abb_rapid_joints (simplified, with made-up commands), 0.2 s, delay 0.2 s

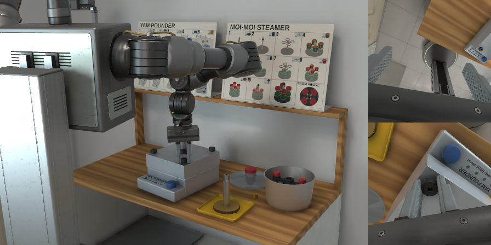R joints 84 29 -111 117 -71 -15 149, 414 -199 141, 0 -1 -100, -47 88 -1, 23. L joints 143 17 -139 72 -84 55 126, 560 296 590, 0 0 -100, 0 -100 0, 110. Torso joints 928. Camera -965 -808 703, 88 39 -27, 39 -92 -3
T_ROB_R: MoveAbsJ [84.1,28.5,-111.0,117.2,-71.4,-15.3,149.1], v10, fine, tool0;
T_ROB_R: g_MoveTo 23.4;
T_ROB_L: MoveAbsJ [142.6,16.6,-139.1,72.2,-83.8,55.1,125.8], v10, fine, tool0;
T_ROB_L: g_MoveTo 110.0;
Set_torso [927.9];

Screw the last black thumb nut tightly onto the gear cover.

T_ROB_R: MoveAbsJ [83.3,28.7,-109.9,117.2,-72.0,-15.6,160.8], v30, fine, tool0;
T_ROB_R: g_MoveTo 34.4;
T_ROB_L: MoveAbsJ [142.6,16.6,-139.1,72.1,-83.8,55.1,125.8], v10, fine, tool0;
